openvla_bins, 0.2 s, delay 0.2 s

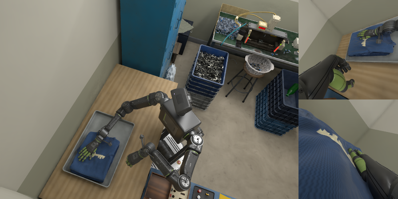R -488 463 1672, -39 75 53, -52 30 -80, 30, tips 56 104 74, 27 144 96, 4 154 101, -18 145 97, -40 123 85. L -113 429 1444, -5 52 85, 95 -25 20, 30, tips 15 -24 124, 21 -70 126, 4 -69 125, -13 -70 122, -28 -72 109. Base. Camera 2490, 9 -53 -84

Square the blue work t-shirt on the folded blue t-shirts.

128 124 120 128 128 128 65 127 129 128 128 129 127 128 128 128 129 128 129 128 128 128 127 128 128 128 128 128 80 128 128 128 128 128 128 128 128 128 128 128 128 128 128 128 128 128 128
